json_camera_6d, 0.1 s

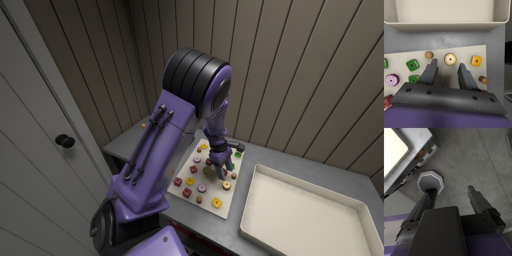R 497 348 -30, 0 81 59, 58 48 -66, 94. L 145 192 632, 28 89 36, -66 45 -61, 51. Base. Head 55 36. Camera 620, 0 -81 -59
{"right": {"position": [0.497, 0.348, -0.030], "rotation": [0.817, -0.340, 0.465, 0.576, 0.482, -0.660], "gripper": 0.094}, "left": {"position": [0.145, 0.192, 0.632], "rotation": [0.701, 0.063, -0.711, -0.656, 0.449, -0.607], "gripper": 0.051}, "base": [0.000, 0.000, 0.000], "head": [0.957, 0.632]}

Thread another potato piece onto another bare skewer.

{"right": {"position": [0.497, 0.348, -0.030], "rotation": [0.817, -0.340, 0.465, 0.576, 0.483, -0.660], "gripper": 0.094}, "left": {"position": [0.154, 0.219, 0.634], "rotation": [0.689, 0.064, -0.722, -0.669, 0.438, -0.600], "gripper": 0.051}, "base": [0.000, 0.000, 0.000], "head": [0.955, 0.631]}
